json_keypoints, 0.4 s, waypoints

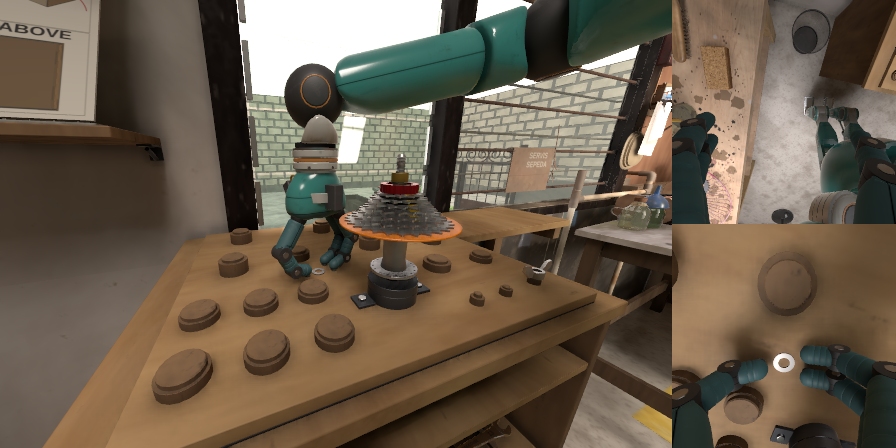R 467 -181 16, 0 0 -100, 21 -98 0, 27, tips 0 -23 130, 12 22 131, -12 21 131. L 301 367 361, 0 0 -100, 0 -100 0, 126, tips 0 75 145, 12 -74 147, -12 -74 147. Base. Head -30 16. Camera 180 -47 180, 83 -48 -27, -50 -87 0
{"right": {"points": [467.4, -181.3, 136.2, 462.5, -158.4, 16.2, 472.4, -204.5, 16.2], "thumb": [0.0, -22.6, 129.7], "index": [11.5, 21.9, 131.1], "middle": [-11.5, 21.3, 131.1]}, "left": {"points": [301.0, 366.9, 481.0, 301.0, 293.9, 361.0, 301.0, 440.0, 361.0], "thumb": [0.0, 75.1, 145.4], "index": [11.5, -74.0, 146.6], "middle": [-11.5, -74.0, 146.6]}, "base": [0.0, 0.0, 0.000], "head": [-0.522, 0.277]}

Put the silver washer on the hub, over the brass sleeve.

{"right": {"points": [466.9, -182.0, 134.6, 463.1, -164.6, 14.6, 470.9, -199.2, 14.6], "thumb": [0.0, -15.6, 129.6], "index": [11.5, 16.8, 130.9], "middle": [-11.5, 16.2, 130.9]}, "left": {"points": [301.0, 366.9, 480.9, 301.0, 293.9, 360.9, 301.1, 440.0, 361.0]}, "base": [-0.1, 0.0, 0.000]}
